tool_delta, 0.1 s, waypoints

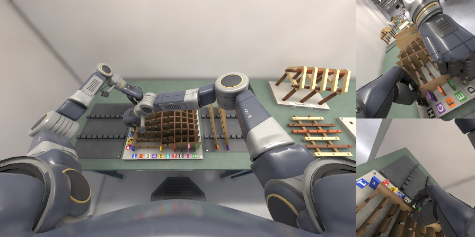R -234 575 326, -4 99 16, -100 -4 -1, 12, tips 15 33 124, 24 61 125, 6 61 125, -10 41 65, -21 39 59. L -233 557 452, 2 100 -4, -100 2 2, 0, tips 15 -38 125, 16 -53 126, 7 -45 63, -10 -43 56, -22 -42 51. Base. Head 0 57. Camera 663, 0 84 54, 100 0 0

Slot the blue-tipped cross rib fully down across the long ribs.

R525499477502511500495t500503500i500498500m500497500r500500501l500500500 L500500499499500500500t502479491i504520491m500501500r500500500l501501501 B500500500 E499499
